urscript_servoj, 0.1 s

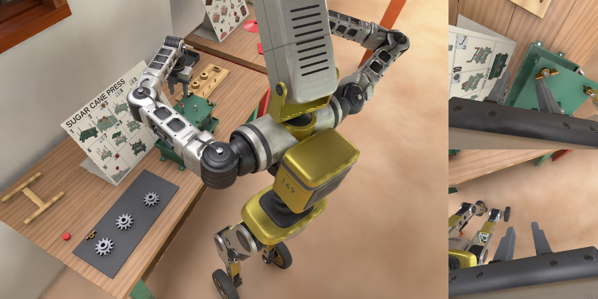R joints 132 77 -113 123 -73 100 20, 331 -320 308, 1 0 -100, 43 -90 0, 30. L joints 88 15 -87 64 -92 91 -2, 547 79 199, 0 0 -100, -77 -63 0, 46. Torso joints 453. Base. Camera -267 455 975, 49 -38 -79, -56 -83 5
servoj([2.2997, 1.3437, -1.9711, 2.1443, -1.2737, 1.7460, 0.3448]) # right
rq_move(186) # right
servoj([1.5422, 0.2689, -1.5225, 1.1159, -1.6086, 1.5934, -0.0396]) # left
rq_move(148) # left
set_torso([0.453])
set_base([0.000, 0.000, 0.0000])

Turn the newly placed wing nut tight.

servoj([2.2990, 1.3442, -1.9718, 2.1429, -1.2747, 1.7457, 0.3427]) # right
servoj([1.5477, 0.1723, -1.5253, 0.9353, -1.6128, 1.5900, -0.1221]) # left
rq_move(149) # left
set_base([0.000, 0.000, -0.0002])
